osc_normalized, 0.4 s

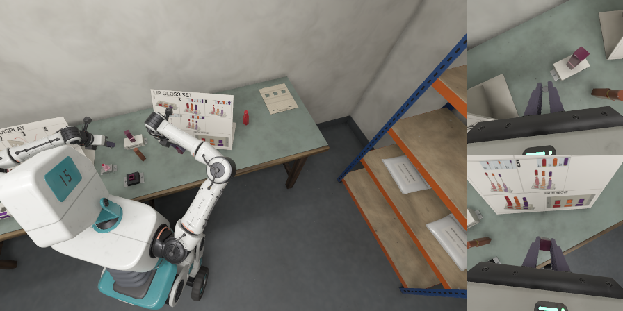R 461 -71 966, 20 -2 -98, -11 -99 0, 25. L 442 345 879, 40 8 -91, 19 -98 0, 16. Base. Camera -3 -486 1836, 48 16 -86, 25 -97 -4

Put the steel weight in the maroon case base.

[0.000, 0.000, 0.000, 0.000, 0.000, 0.000, 1.00, -0.154, -0.216, 0.046, 0.002, 0.001, -0.457, 1.00, 0.000, 0.000, 0.000]
